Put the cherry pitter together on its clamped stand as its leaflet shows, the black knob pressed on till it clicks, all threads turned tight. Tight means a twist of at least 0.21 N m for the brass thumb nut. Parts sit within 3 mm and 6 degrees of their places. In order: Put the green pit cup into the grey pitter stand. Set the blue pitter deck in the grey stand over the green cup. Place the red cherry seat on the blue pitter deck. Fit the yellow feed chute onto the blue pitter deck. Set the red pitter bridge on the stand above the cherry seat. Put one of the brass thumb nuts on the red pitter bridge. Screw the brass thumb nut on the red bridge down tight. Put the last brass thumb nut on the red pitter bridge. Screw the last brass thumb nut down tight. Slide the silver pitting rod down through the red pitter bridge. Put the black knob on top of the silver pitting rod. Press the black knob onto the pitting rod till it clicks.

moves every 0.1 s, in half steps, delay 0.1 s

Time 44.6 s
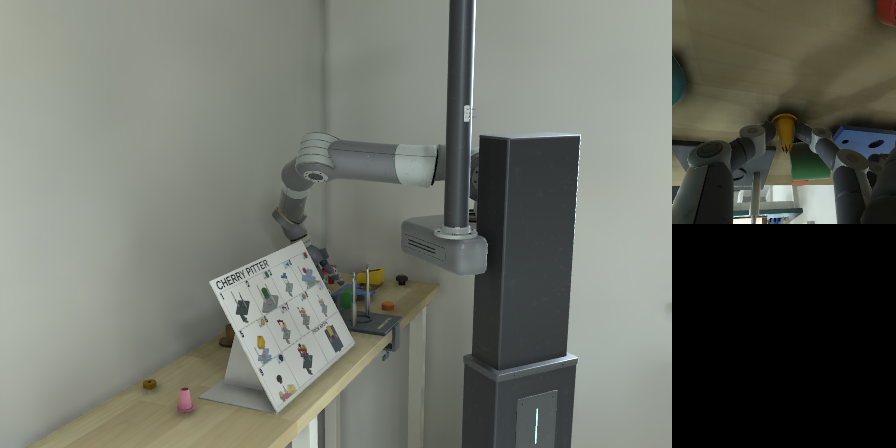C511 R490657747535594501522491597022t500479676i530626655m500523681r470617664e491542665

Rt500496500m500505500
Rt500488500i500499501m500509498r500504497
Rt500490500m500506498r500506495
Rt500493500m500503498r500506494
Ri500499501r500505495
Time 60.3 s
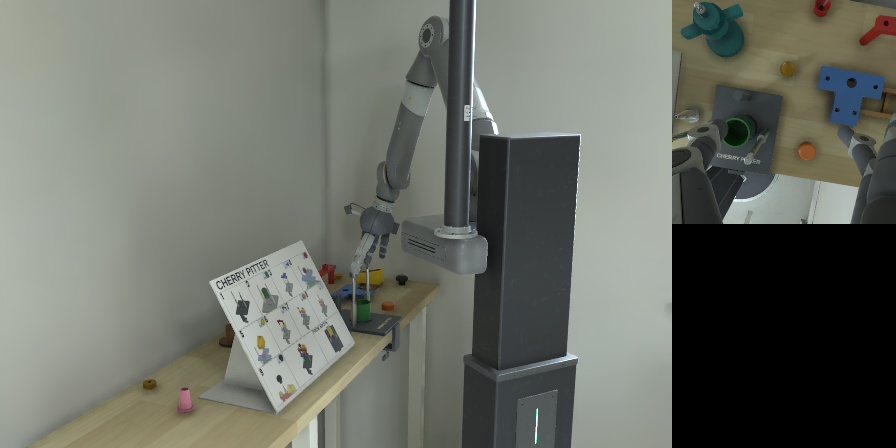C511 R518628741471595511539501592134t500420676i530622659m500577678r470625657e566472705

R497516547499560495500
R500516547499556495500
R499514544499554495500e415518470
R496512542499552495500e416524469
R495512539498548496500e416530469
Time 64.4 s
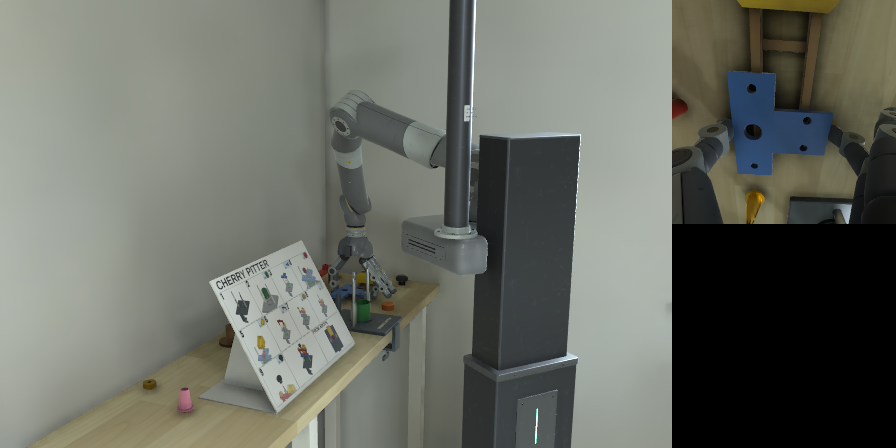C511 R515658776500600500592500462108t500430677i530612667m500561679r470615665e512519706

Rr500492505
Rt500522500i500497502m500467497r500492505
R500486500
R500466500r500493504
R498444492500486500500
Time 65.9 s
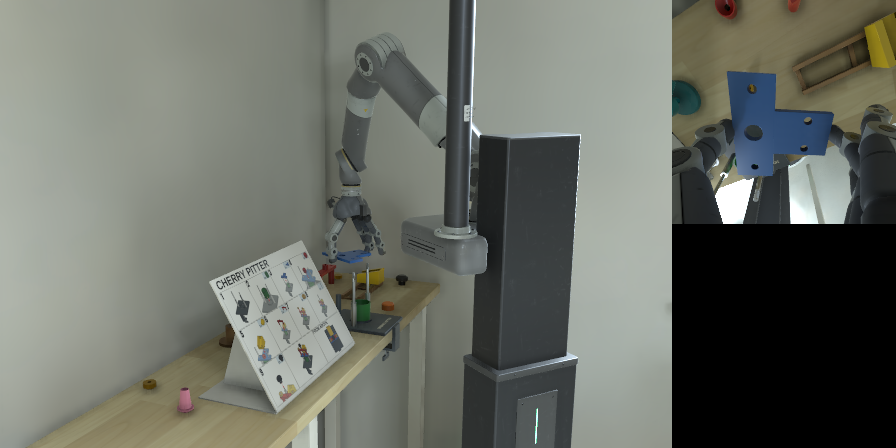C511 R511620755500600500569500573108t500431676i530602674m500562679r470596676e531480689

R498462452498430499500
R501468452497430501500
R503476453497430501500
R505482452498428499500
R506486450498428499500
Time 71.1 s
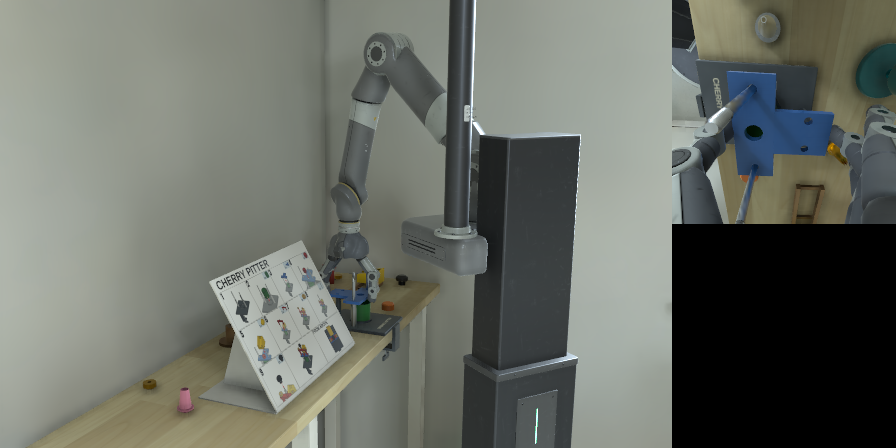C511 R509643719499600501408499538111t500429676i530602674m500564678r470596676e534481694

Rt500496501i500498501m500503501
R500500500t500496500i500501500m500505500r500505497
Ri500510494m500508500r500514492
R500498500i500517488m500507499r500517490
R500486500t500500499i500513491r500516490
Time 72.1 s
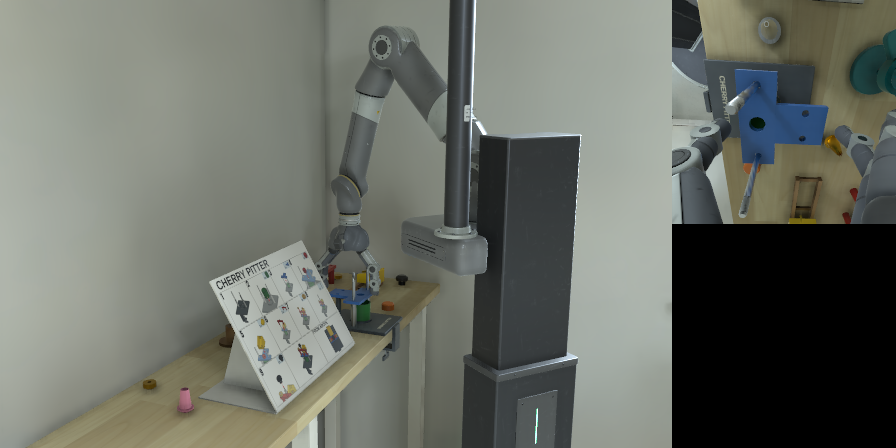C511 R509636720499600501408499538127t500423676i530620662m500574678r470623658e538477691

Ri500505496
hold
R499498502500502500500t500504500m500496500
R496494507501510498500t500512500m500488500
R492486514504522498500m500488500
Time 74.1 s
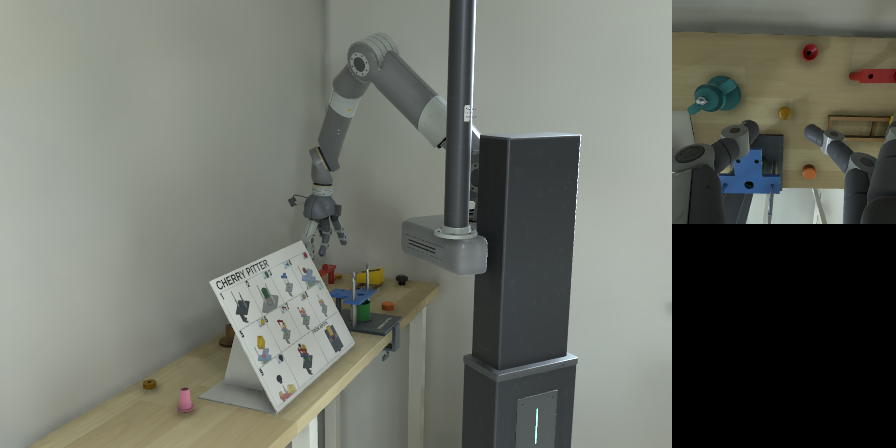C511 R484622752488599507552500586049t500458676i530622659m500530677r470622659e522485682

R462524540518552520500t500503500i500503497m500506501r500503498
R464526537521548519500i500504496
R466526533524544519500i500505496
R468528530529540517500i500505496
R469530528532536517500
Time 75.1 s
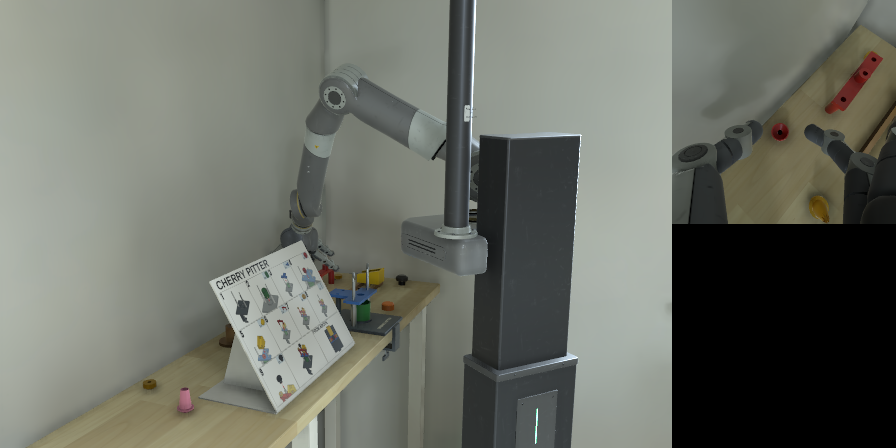C511 R466640770483577561597500526050t500462676i530623658m500535678r470625657e505507679

R498536503
R498518499
R499506497
hold
hold
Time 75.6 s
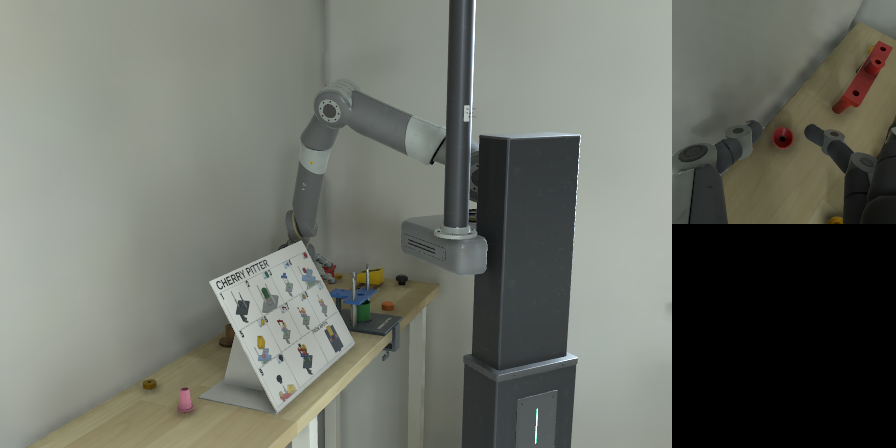C511 R465646771484574565597500524050t500462676i530623658m500535678r470625657e503511681

R500514500
R500530500
R499538502
R497538501
R500534500
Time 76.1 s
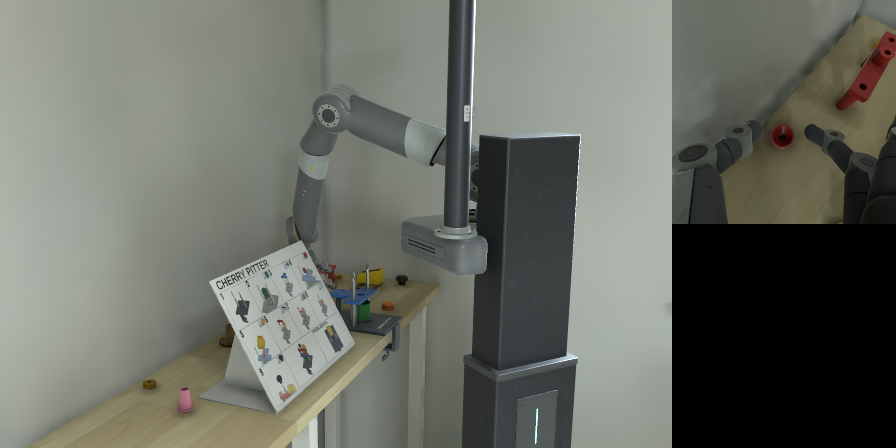C511 R465653771484574565597500524050t500462676i530623658m500535678r470625657e502517684

R500524500
R501512498500500500500
hold
R500500500
hold
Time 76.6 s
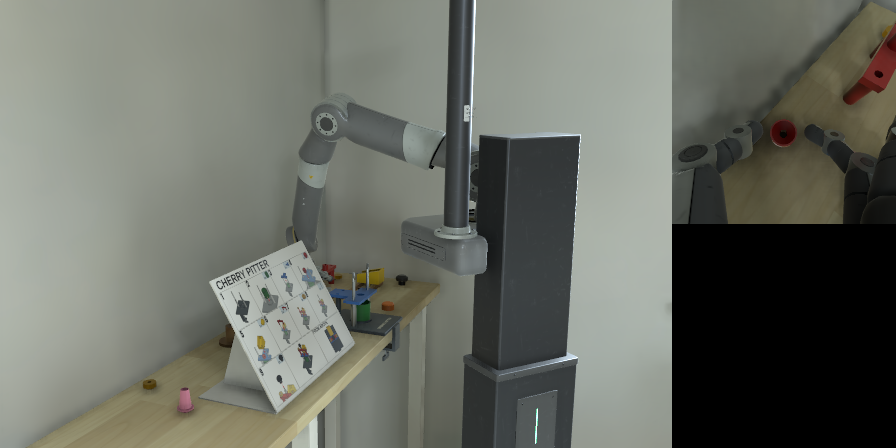C511 R465657771484574565597500524050t500462676i530623658m500535678r470625657e501519685

Rt500504500m500496500
Rt500511500m500488500
Rt500511500
Rt500511500m500488500
Rt500501500i500501499m500498500
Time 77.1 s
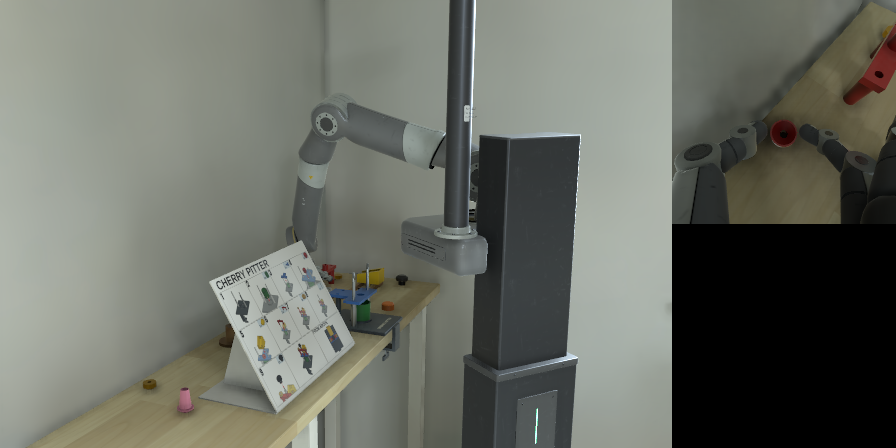C511 R465657771484574565597500524031t500471676i530623658m500525678r470625657e501519685

Rt500505498i500499501m500491497r500498502
Rt500509497i500495504m500484494r500494505
Rt500513496i500492507m500480493r500492507
Ri500491507m500482493r500492507
Rt500513496i500492506m500481493r500492506
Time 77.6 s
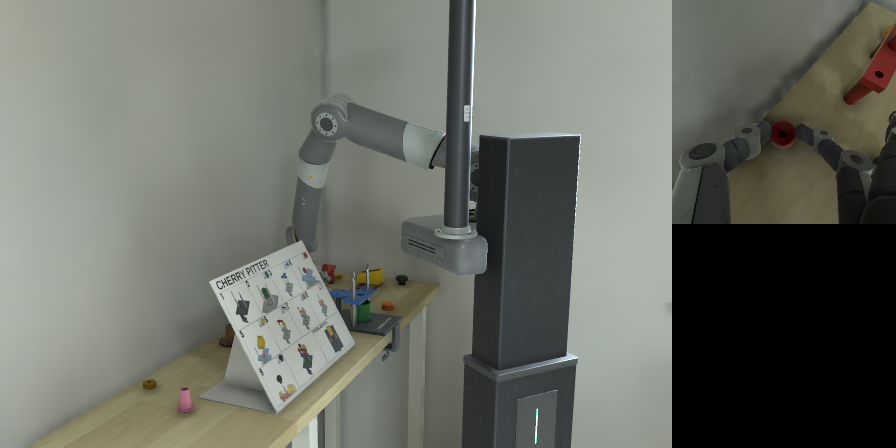C511 R465657771484574565597500524026t500473675i530617663m500523677r470619662e501519685

Ri500492506r500492506
Ri500492505r500493505
Rr500492505
R500498500i500498501r500495503
R500484500i500496502r500495503
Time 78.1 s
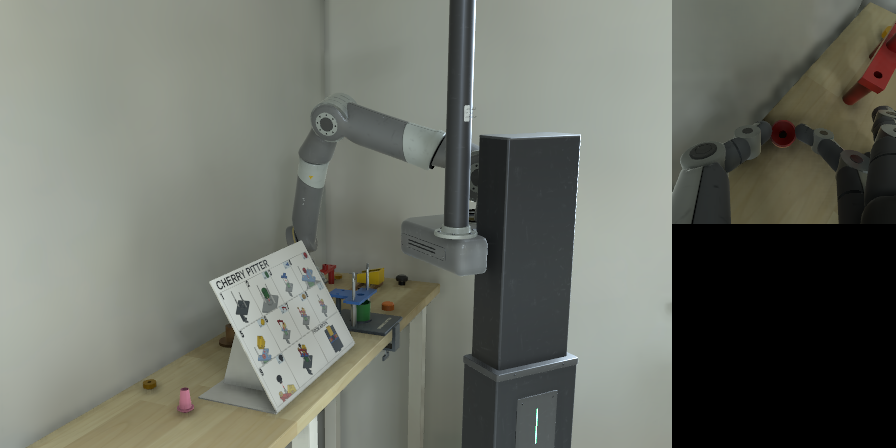C511 R465657771484574565597500524026t500473675i530606671m500523677r470610669e501519684

R501464498i500495503r500494504
R511442493r500494504
R527428481500502500500i500496502
R548424466500504500500r500499500
R565426453500506500500
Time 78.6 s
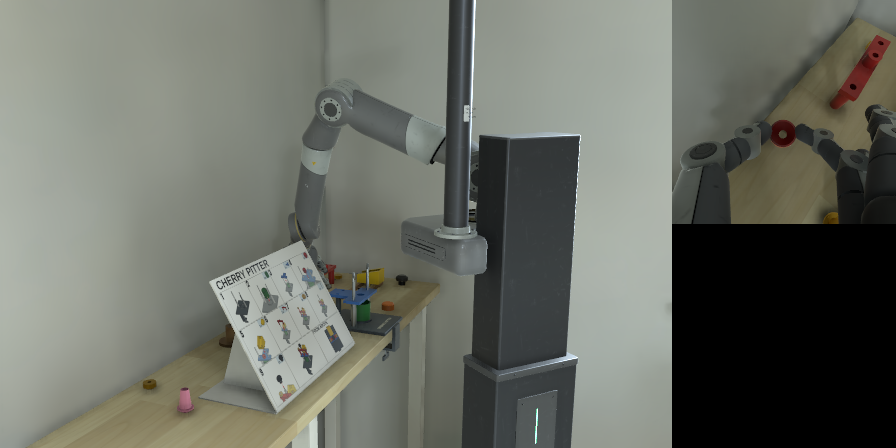C511 R469643768484574565597500523026t500473675i530600674m500523677r470602674e507503680

R573428444500506500500i500498501r500501499
R574430439501508498500i500498501r500497501
R574430439501512498500
R571430440500516500500r500496502
R570432437500518500500i500498500r500495502
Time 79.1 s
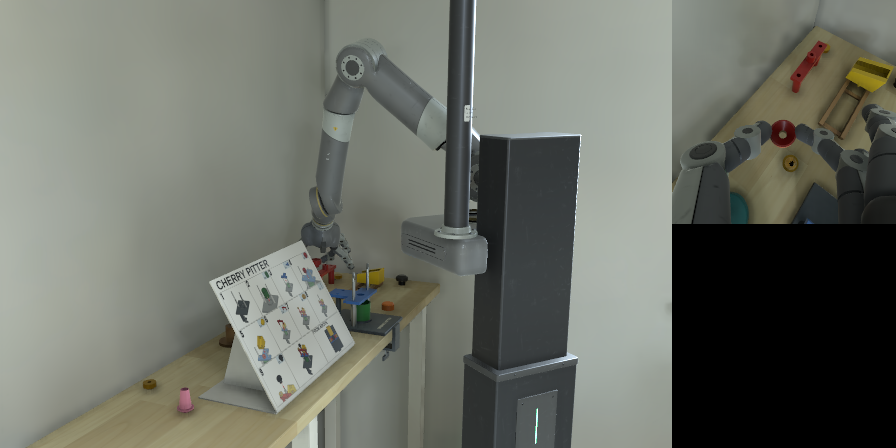C511 R489623751489574566599501516026t500473675i530598675m500523677r470600674e522481667

R569436434499520497500
R560450426499526497500
R549466418501528498500i500499501r500498501
R543492412501530498500
R542522406499532497500
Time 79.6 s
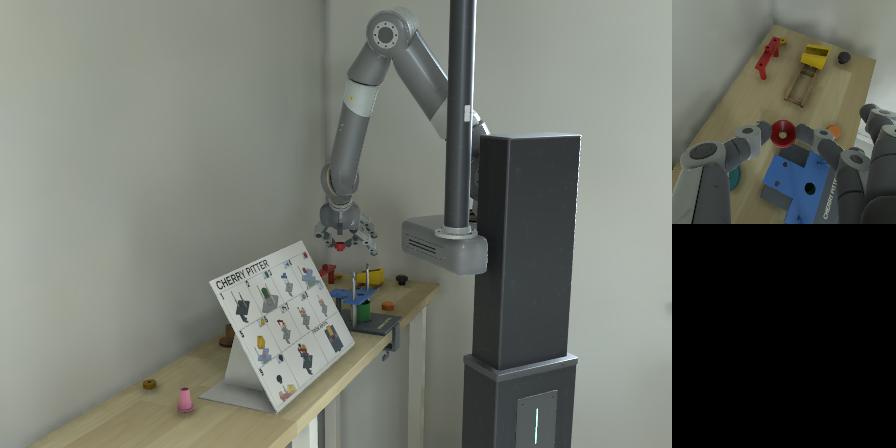C511 R506609731503574567600501494026t500473675i530596676m500523677r470595676e536469653

R543554421499524497500
R544582445499516497500
R537590469
R524580484500504500500
R513560494
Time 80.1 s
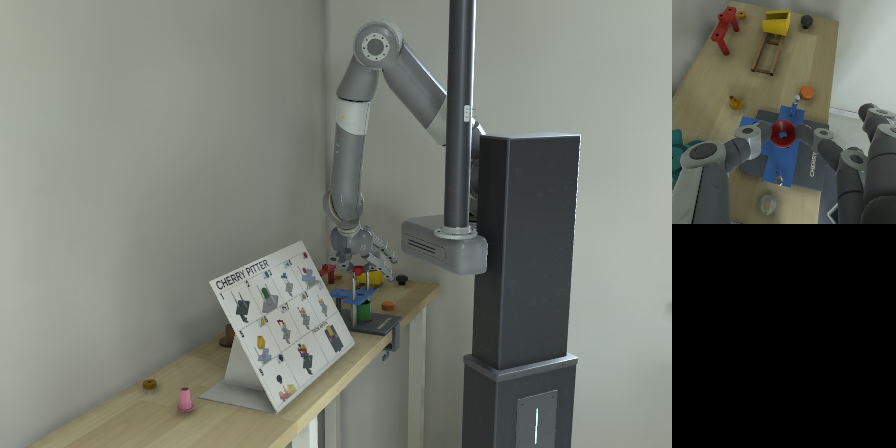C511 R517627715515574566598500478026t500473675i530595677m500523677r470594677e519483643

R505542499
R503524499
hold
hold
R500498500
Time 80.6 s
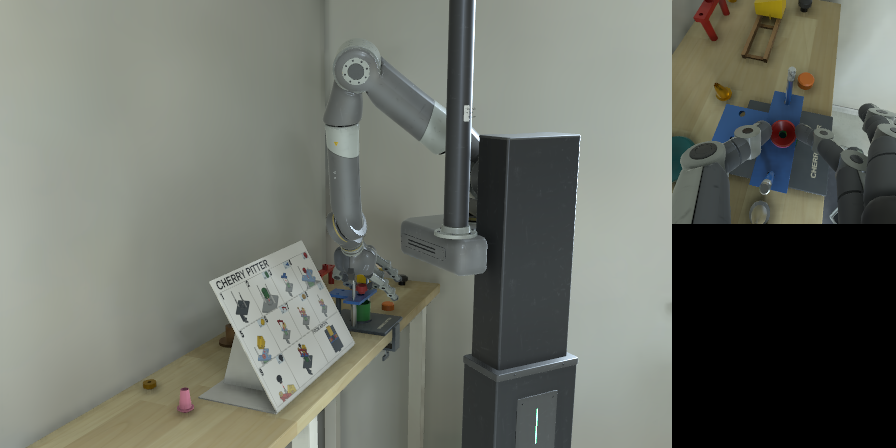C511 R518635714515574566597500477026t500473675i530595677m500523677r470594677e514489641

hold
hold
R498502503
R494504506
R495508504
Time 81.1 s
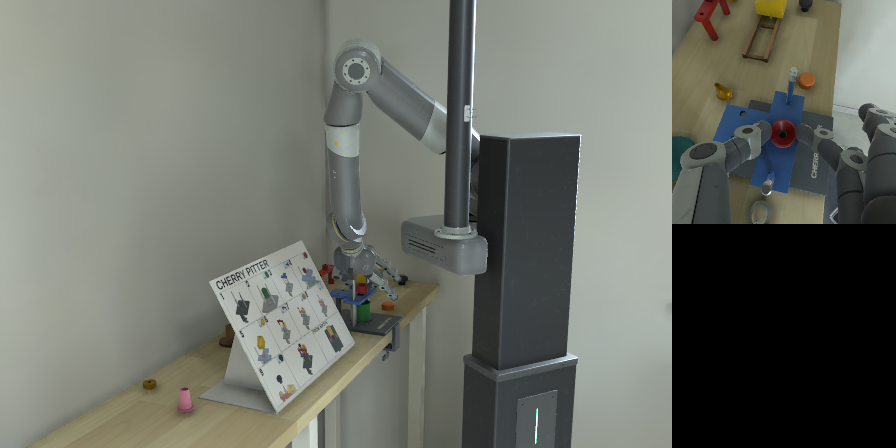C511 R518635715515574565597500478026t500473675i530595677m500523677r470594677e513490641

R499510502
R500512500
R500512500
hold
hold
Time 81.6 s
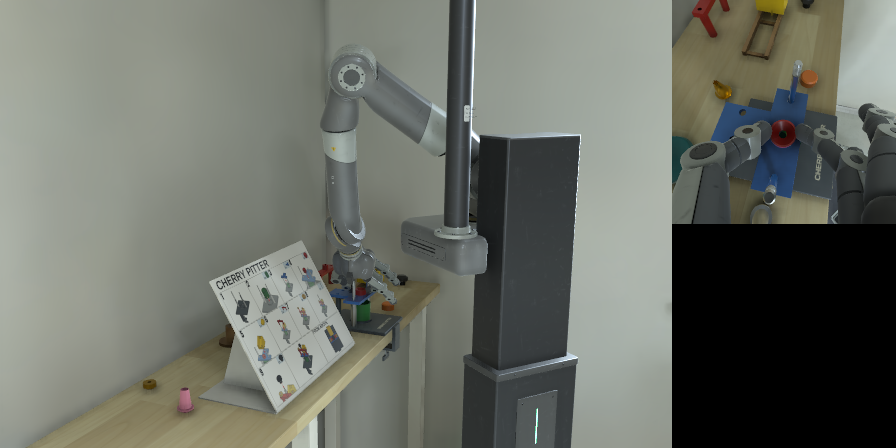C511 R517638715515574566597500478026t500474675i530595677m500523677r470594677e511493641

hold
Rt500510497m500485495
R500498500t500503499m500495499
Rt500499500m500501500
Rt500498500m500502500
Rt500496500m500503499
Rt500495500m500503499
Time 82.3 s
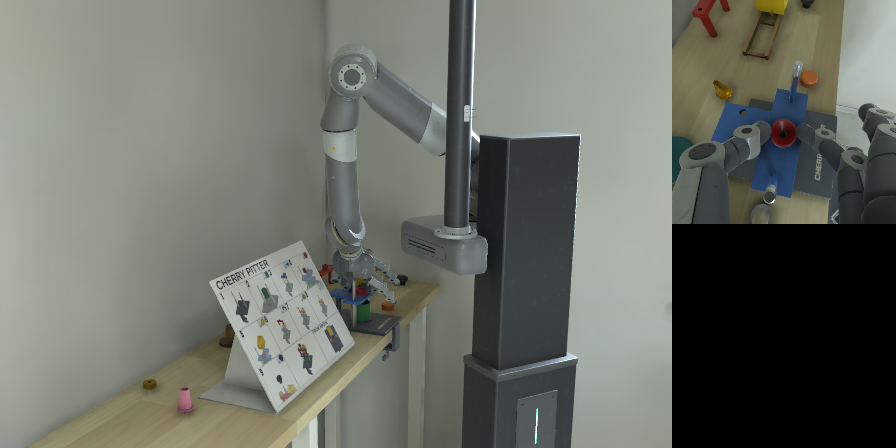C511 R517638715515574565597500478030t500472675i530595677m500525678r470594677e511492641

Rt500492500i500514492m500508500r500515492
Rt500495500i500517491r500520489
Ri500517490r500524485
R502498501t500497500i500515489m500504500r500516489
R502484501t500489500i500507494m500511500r500511491
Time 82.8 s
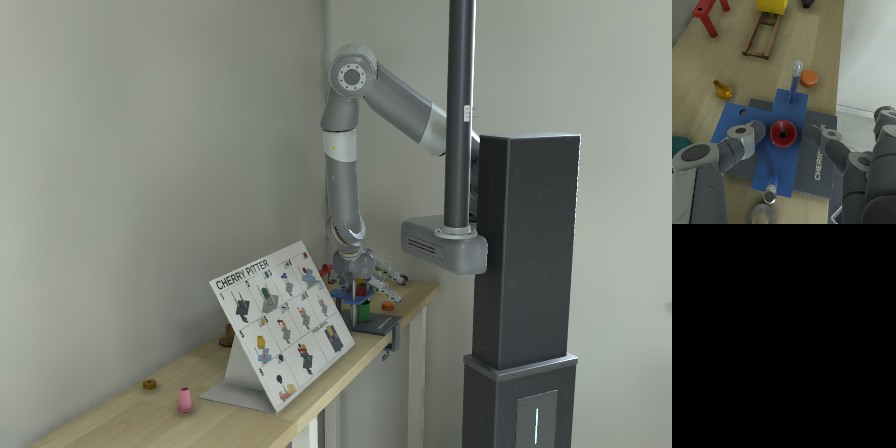C511 R517638715515574565597500478045t500465675i530613667m500533678r470616664e512492641

R502464504497498501500t500485500i500508494m500515500
R503450511495496501500r500503497
R504444521490494501500r500505496
R501436533485486502500t500496500i500505496e578424549
R501432545480476502500i500505496r500504497e599420557
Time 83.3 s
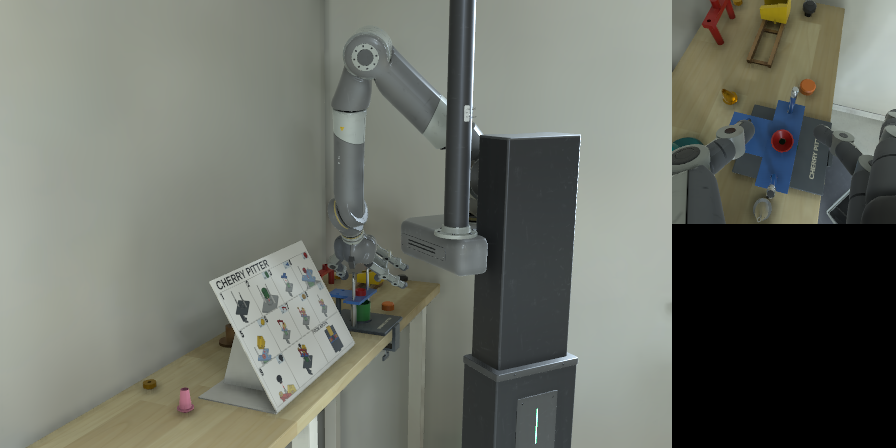C511 R517626718511578561598500482073t500451675i530619662m500548678r470623659e527476650

R500438551478464501500i500505496r500501499
R498452557478454501500i500504496
R494468557481448500500
R492478553483444497500
R493486547487448495500r500502498
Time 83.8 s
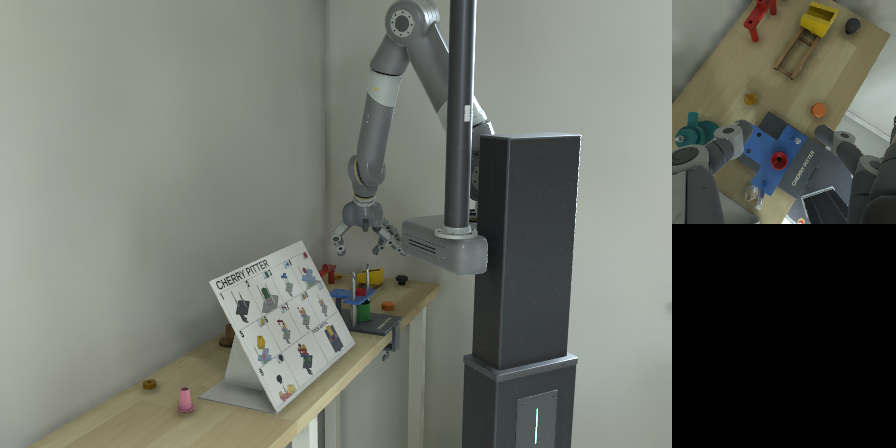C511 R516613733489589545597500523075t500450675i530624658m500548678r470623659e548463665

R494492538490456497500
R496494535492462498500
R495494539493456496500
R492498544491446495500
R494502550491440492500r500503497
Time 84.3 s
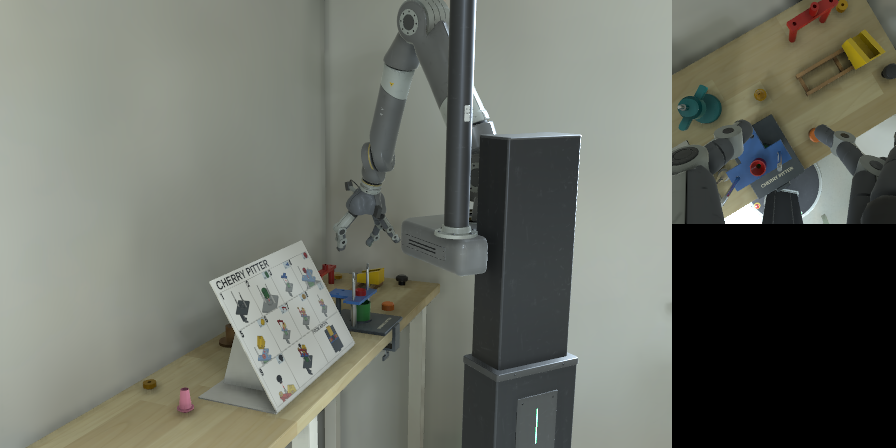C511 R514611743477593529577499564075t500450675i530624657m500548678r470623659e553464678

R494504552492436493500
R495504551495436492500
R497506552495436492500
R499508553496436491500
R502508552498434492500
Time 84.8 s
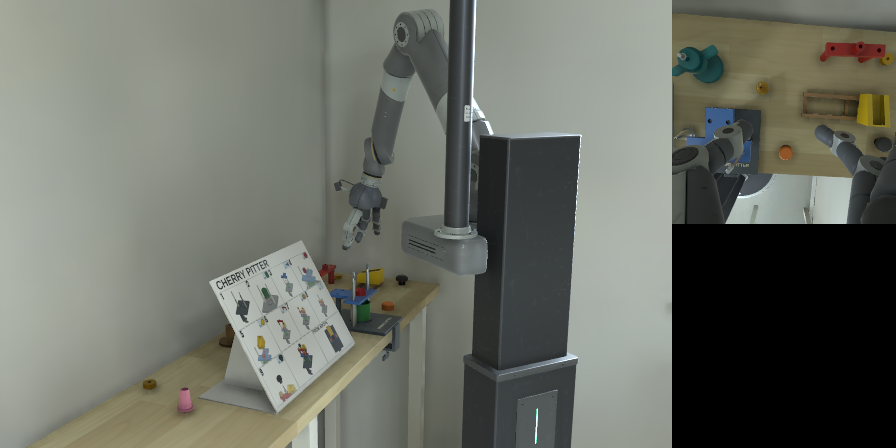C511 R513613757474596507525500597075t500450675i530625657m500548678r470622659e551471694

R504508551500434493500
R508510553501434494500
R509510552502432497500
R511510551502432497500
R513512552503432495500
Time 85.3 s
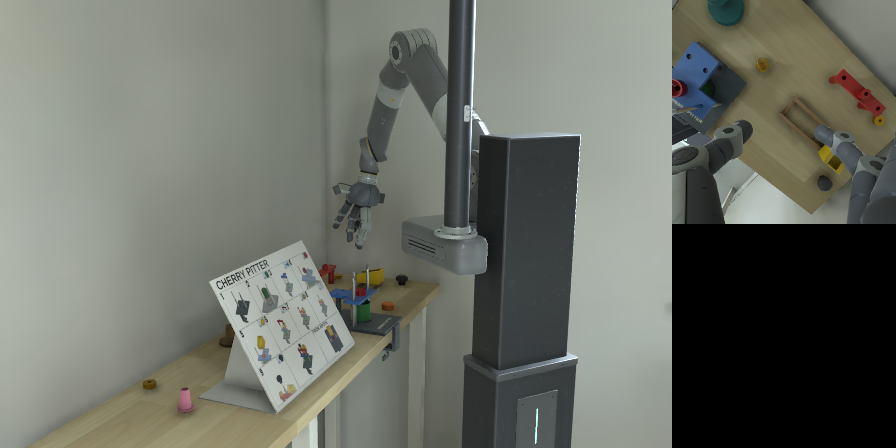C511 R515615772481598492460500592075t500450675i530625657m500548678r470622659e551481710

R514512550503432495500
R517512550504432498500
R517514550504432498500
R518514548505432499500
R517514545505432499500
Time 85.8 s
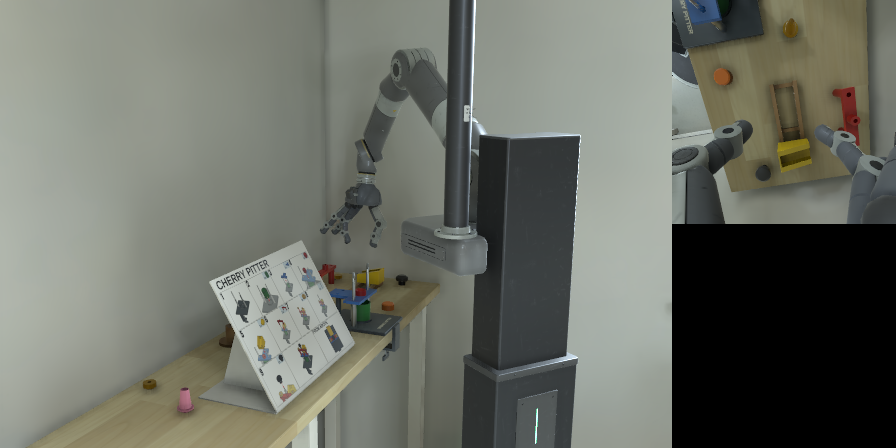C511 R520619786493599485411500547075t500450675i530625657m500548678r470622659e553492723

R518514544505432499500
R518516544507430500500
R518518541507430500500
R515518537509432501500
R513520536508432502500
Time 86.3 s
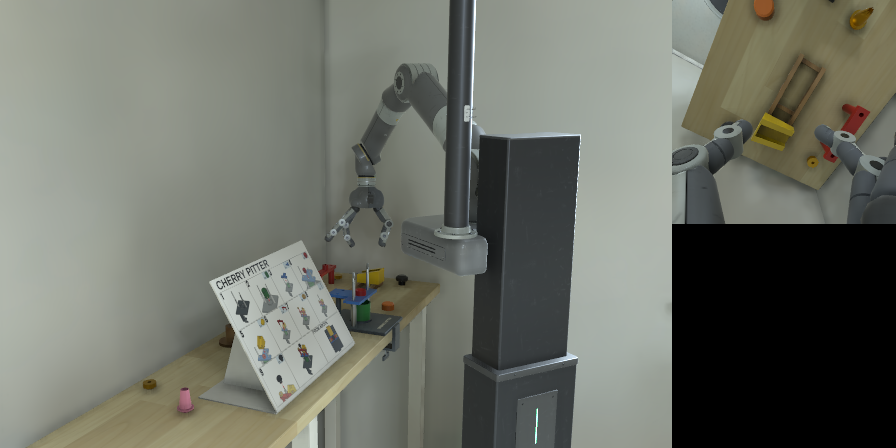C511 R525624798502599489402500480075t500450675i530625657m500548678r470622659e556500730

R513522536508430502500
R513528533509430505500
R512534530508432507500
R512538526506438506500e520524521
R508544521504446505500
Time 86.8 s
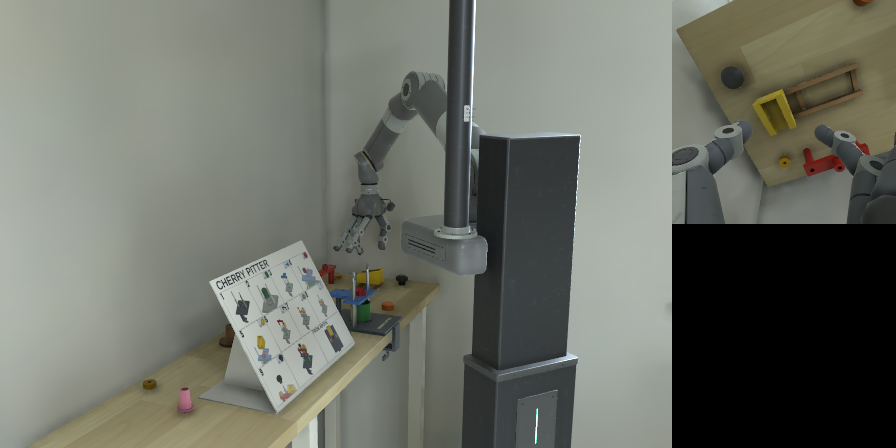C511 R528632807502600498436500423075t500450675i530625657m500548678r470622659e562507736

R502544513504458505500
R503540507503474502500
R502524501502486501500
R500508500
hold
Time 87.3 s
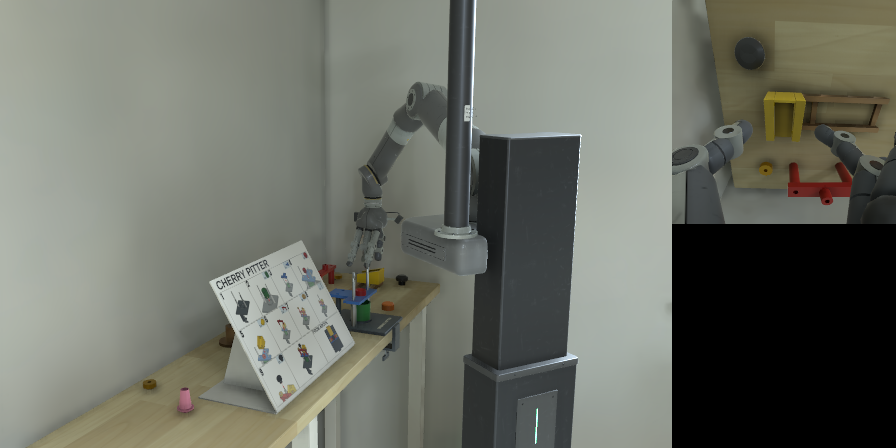C511 R529641810500600500461500408075t500450675i530625657m500548678r470622659e564512740

hold
R502514501500500500500
R503528499
R503538499
R500540500500500500500
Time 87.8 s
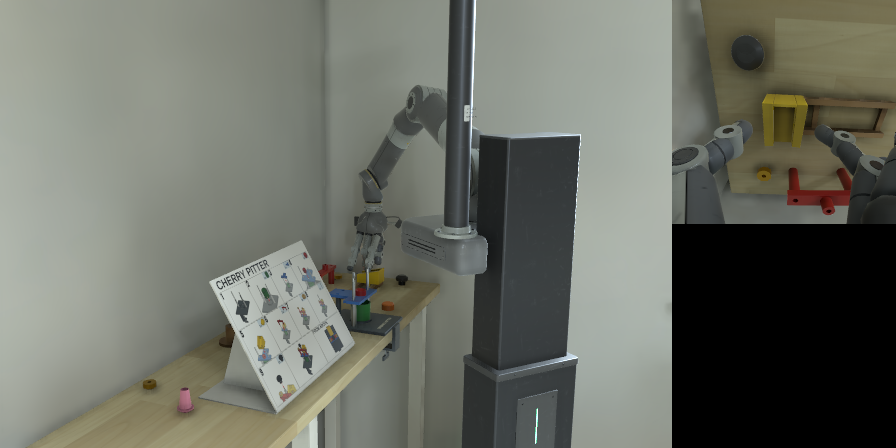C511 R530646810500600500461500408075t500450675i530625657m500548678r470622659e564515741

R500536500
R500526500
R501514498
hold
hold
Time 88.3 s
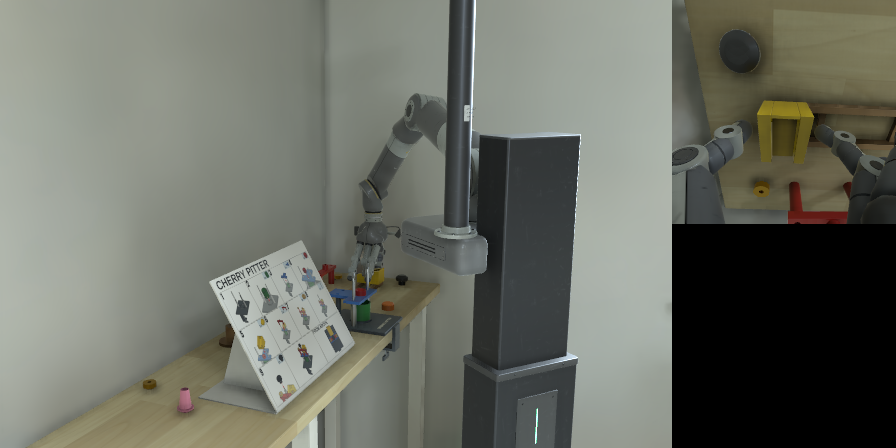C511 R530653810500600500461500408075t500450675i530625657m500548678r470622659e563519742

Rt500504500m500496500r500502498
Rt500512500m500488500
hold
Rt500512500m500488500r500503497
Rt500502500m500497500
Rt500507499i500496504m500489498r500501499
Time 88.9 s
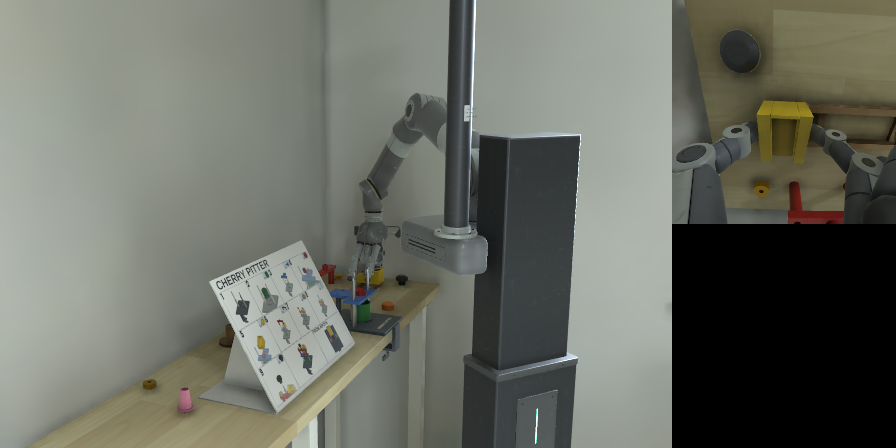C511 R530653810500600500461500408053t500461676i530625657m500537678r470621660e563519742

Rt500513497i500493506m500479494r500498502
Rt500517496i500493506m500474492r500494505
Ri500492506r500492506
Rt500519495i500492506m500474492r500492506
Ri500492506r500494505
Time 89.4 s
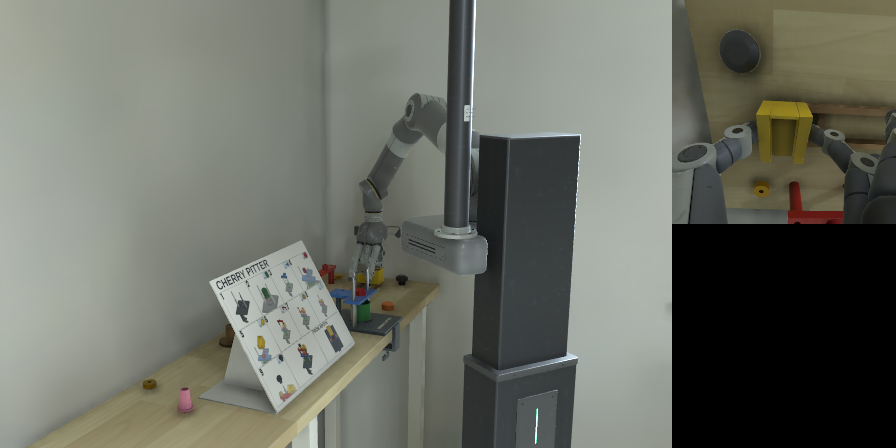C511 R530653810500600500461500408050t500462675i530615665m500535677r470613667e563519742

Ri500492505r500494504
Rt500518496i500492505r500496502
R500496500i500492505r500498501
R500482500i500492505
R499466497500502500500
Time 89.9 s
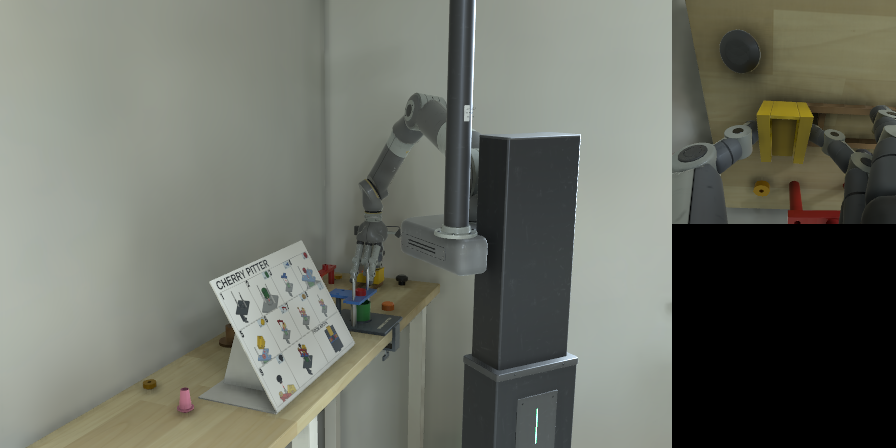C511 R530651810500600500461500408050t500462675i530603673m500535677r470603673e563518742

R497448489500510500500
R492440479500522500500
R482448459500542500500
R477466442500558500500
R473480435498566499500
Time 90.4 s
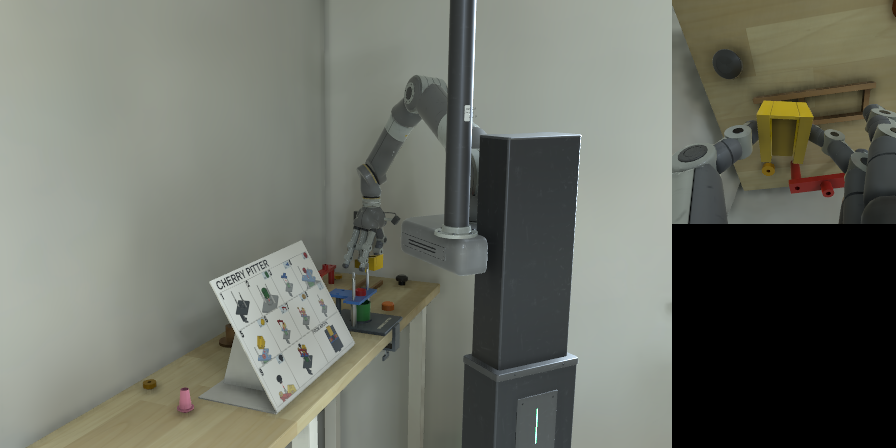C511 R526638801500600501434500425050t500462675i530600675m500535677r470603673e561504734

R473486435498566499500
R473486435500566500500e457460456
R473484435500568500500e457462451
R473482435498568499500e460466450
R474484434498566499500
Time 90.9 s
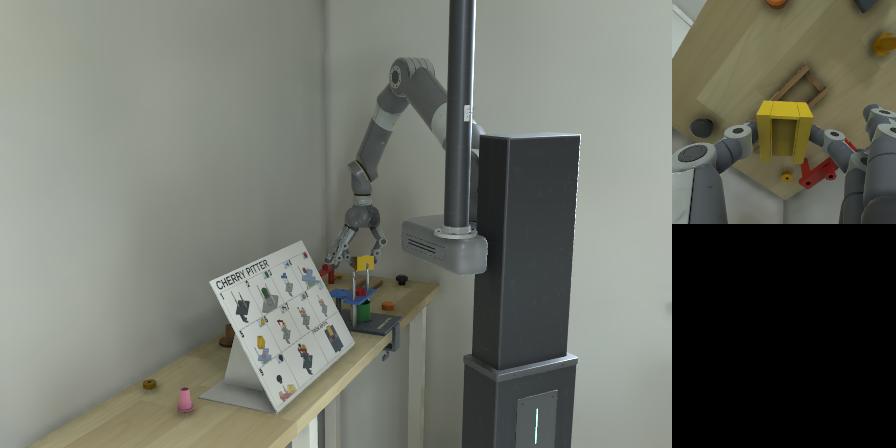C511 R519634785500600501403500474050t500462675i530600675m500535677r470603673e552495724

R474484434500566500500
R474484434498568499500
R475484436498566499500
R475486436498566499500
R475486436500568500500
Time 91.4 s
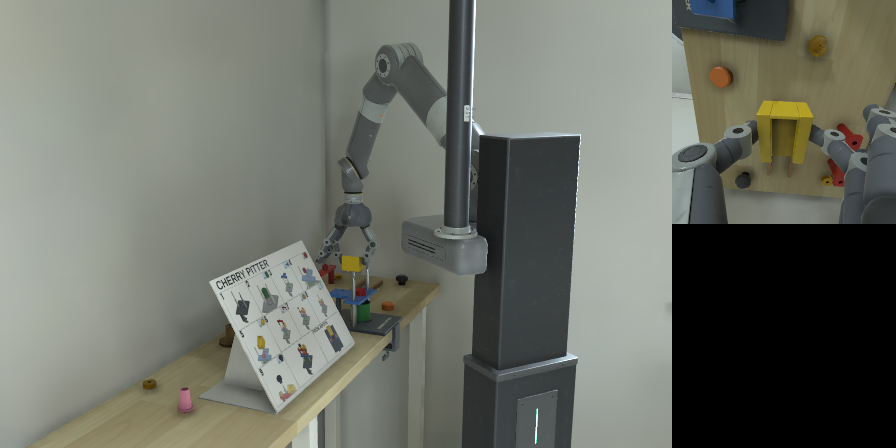C511 R512629765501600500411501545050t500462675i530600675m500535677r470603673e540485707

R473488433500568500500
R470490433498566499500
R469490435498566499500
R471490436501568498500
R476488435501566498500e468490432
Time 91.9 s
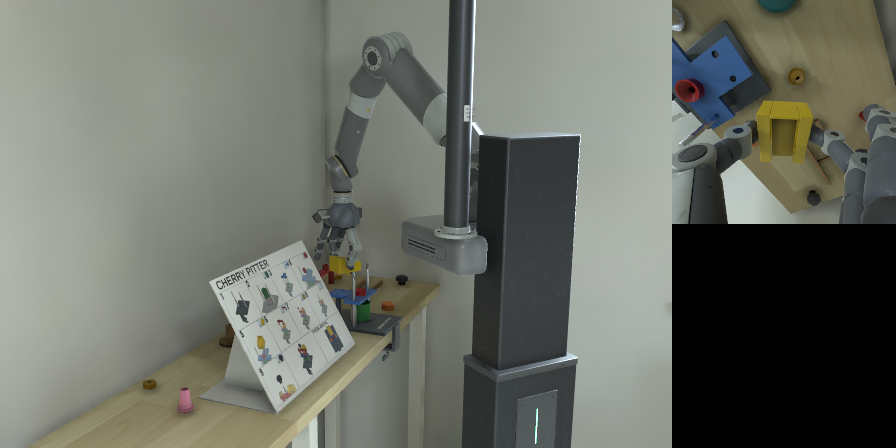C511 R504626746501600500457500590050t500462675i530600675m500535677r470603673e531481690

R482486433498566499500
R489484437498566499500
R496486440500566500500
R503490441500564500500
R506508450498554499500
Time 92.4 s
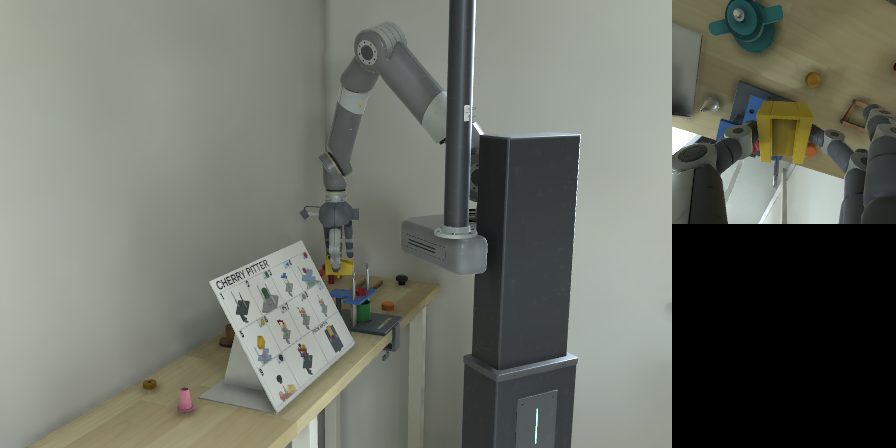C511 R501623729501600499520500598050t500462675i530600675m500535677r470603673e528477673

R508528463498540499500
R504536481500522500500
R501532494
R501518498
hold
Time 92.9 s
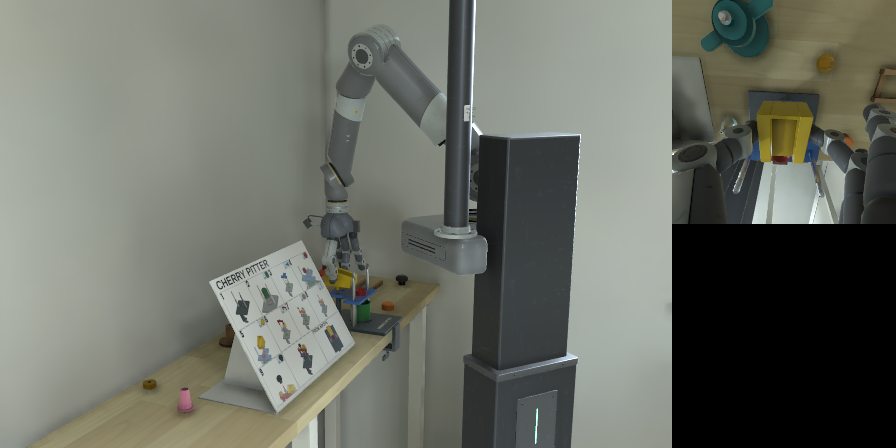C511 R502630723501600499539501592050t500462675i530600675m500535677r470603673e524480672

hold
R500498500500500500500
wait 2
R498504499500502500500
R499508497501502503500
R499510497
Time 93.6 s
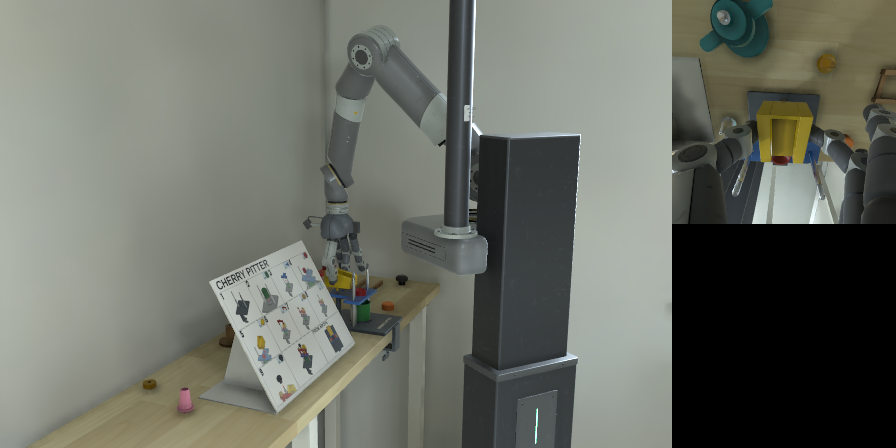C511 R502631723501600499539501592050t500462675i530600675m500535677r470603673e524480673

R500512500
R500512500
R500512500
R500512500
R502510501
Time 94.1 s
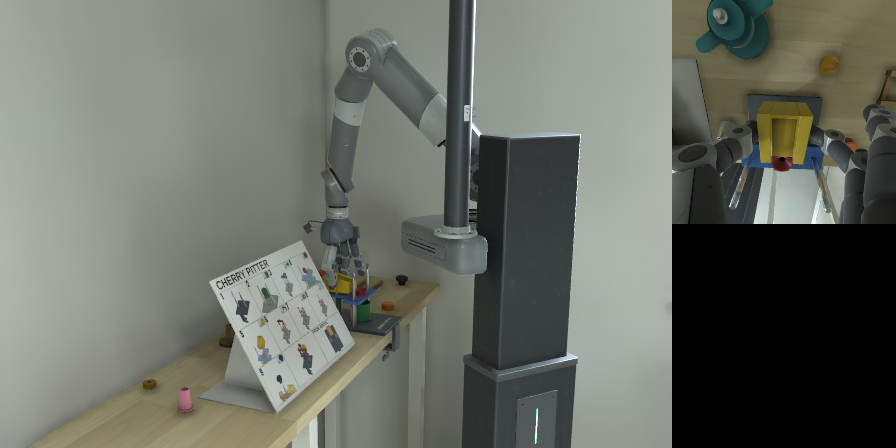C511 R502634723500600499539501592050t500462675i530600675m500535677r470603673e522482674

R502506501
hold
hold
R500500500t500509498m500486497r500503499
Rt500499500m500499500r500501500
R500498500t500498500m500501500
